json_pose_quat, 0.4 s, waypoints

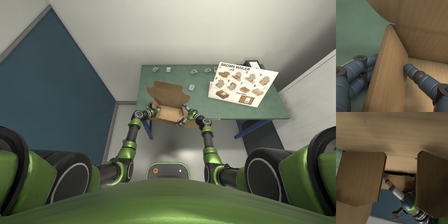R 538 -87 39, 28 82 -50, -96 21 -19, 126, tips 0 -91 136, 12 90 136, -12 91 136. L 613 113 38, 78 -10 -62, -13 -99 -1, 33, tips 0 25 145, 12 -24 146, -12 -25 147. Base. Head 0 62. Camera 97 0 912, 47 0 -88, 0 -100 0
{"right": {"position": [0.538, -0.087, 0.039], "rotation": [0.436, -0.578, 0.645, 0.244], "gripper": 0.126, "thumb": [0.000, -0.091, 0.136], "index": [0.012, 0.090, 0.136], "middle": [-0.012, 0.091, 0.136]}, "left": {"position": [0.613, 0.113, 0.038], "rotation": [0.024, 0.897, -0.060, 0.437], "gripper": 0.033, "thumb": [0.000, 0.025, 0.145], "index": [0.012, -0.024, 0.146], "middle": [-0.012, -0.025, 0.147]}, "base": [0.000, 0.000, 0.000], "head": [0.001, 1.082]}

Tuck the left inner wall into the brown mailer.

{"right": {"position": [0.539, -0.086, 0.039], "rotation": [0.435, -0.579, 0.644, 0.245], "thumb": [0.000, -0.086, 0.138], "index": [0.012, 0.086, 0.139], "middle": [-0.012, 0.087, 0.138]}, "left": {"position": [0.613, 0.112, 0.038], "gripper": 0.017, "thumb": [0.000, 0.024, 0.145], "index": [0.012, -0.022, 0.147], "middle": [-0.012, -0.019, 0.147]}}
